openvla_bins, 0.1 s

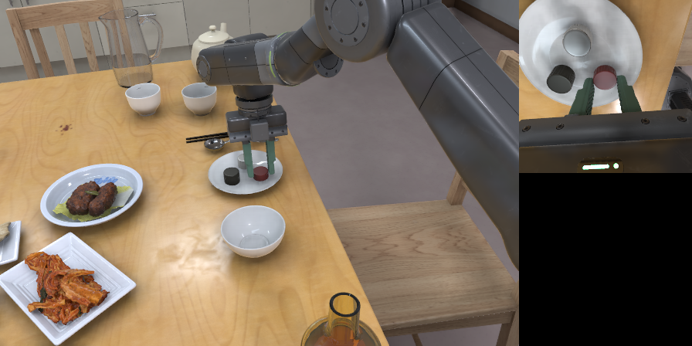R 2 -9 942, 8 89 45, 98 -15 11, 31. Camera 579, -5 -81 -59

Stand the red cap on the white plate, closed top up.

128 128 129 128 128 128 67
